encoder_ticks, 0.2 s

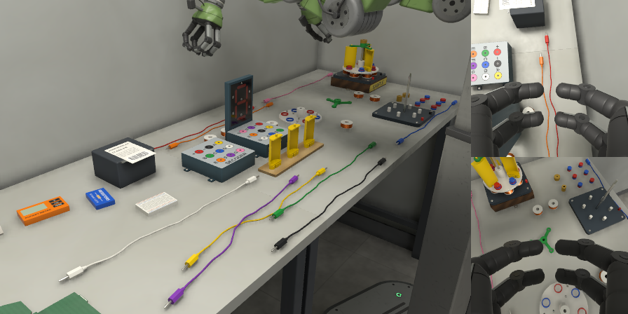R joints -26 36 51 11 79 152 -45, 595 -106 259, -3 -63 -78, -100 5 0, 12, tips 18 -14 131, 18 14 130, -18 14 130, -18 -14 130. L joints 8 34 64 1 109 123 -43, 616 391 257, -10 46 -88, 98 21 0, 12, tips 18 14 131, 18 -14 130, -18 -14 130, -18 14 130. Torso joints 770. Base. Camera -587 974 560, 77 -46 -43, -51 -86 0
1756,2457,2632,2175,2952,3775,1531,12,18,-14,131,18,14,130,-18,14,130,-18,-14,130,2139,2430,2772,2061,3286,3451,1559,12,18,14,131,18,-14,130,-18,-14,130,-18,14,130,770,0,0,2048

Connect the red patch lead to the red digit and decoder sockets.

1755,2451,2642,2173,2949,3778,1529,12,18,-14,130,18,14,130,-18,14,130,-18,-14,130,2140,2423,2782,2061,3285,3452,1557,12,18,14,130,18,-14,130,-18,-14,130,-18,14,130,770,37,-6,2122
